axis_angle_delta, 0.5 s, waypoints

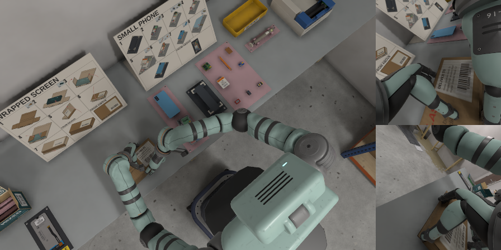R 444 134 798, 7 1 -100, -10 100 1, 81, tips 12 -7 103, 17 88 105, 3 90 105. L 529 169 810, -23 -2 -97, -75 64 17, 58, tips 13 12 102, 13 -80 106, 5 -37 63. Base. Camera 247 136 1984, 19 -17 -97, -69 -72 0

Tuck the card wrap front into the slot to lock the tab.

right position: -1.8 -2.4 4.5; rotation: 0.24 -0.95 -0.20 0.5; gripper: 7.9; thumb: 0.0 -0.3 0.0; index: -0.1 0.1 -0.1; middle: 0.0 0.0 0.0
left position: 2.0 0.6 2.6; rotation: 0.61 0.79 0.00 8.2; gripper: 5.7; thumb: -0.1 -0.3 0.1; index: 0.0 -0.7 -0.1; middle: 0.0 0.0 0.0
base: 0.0 0.0 0.0
